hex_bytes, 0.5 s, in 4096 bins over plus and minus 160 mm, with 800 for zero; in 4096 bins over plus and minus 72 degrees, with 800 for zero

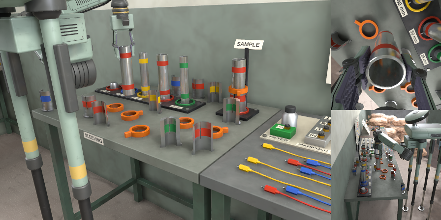R -174 186 1216, 1 100 0, 94 0 33, 49. Base. Camera 412, -2 34 94, 100 5 0

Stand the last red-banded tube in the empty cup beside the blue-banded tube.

E107327A8800800800B82800800800
